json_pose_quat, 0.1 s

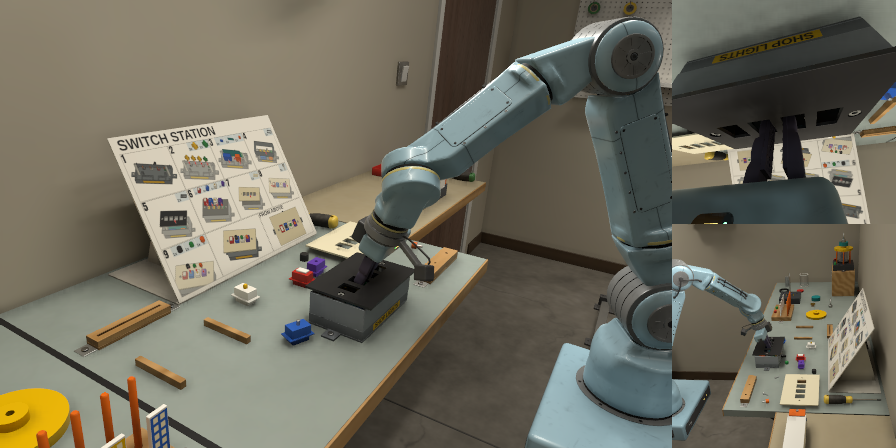R 479 233 69, 35 0 -94, -2 100 -1, 10. Camera 125 903 437, 49 -80 -34, -84 -54 5
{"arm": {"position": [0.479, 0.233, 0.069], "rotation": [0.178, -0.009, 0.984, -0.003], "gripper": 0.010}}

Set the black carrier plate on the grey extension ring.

{"arm": {"position": [0.481, 0.232, 0.067], "rotation": [0.178, -0.008, 0.984, -0.004], "gripper": 0.000}}
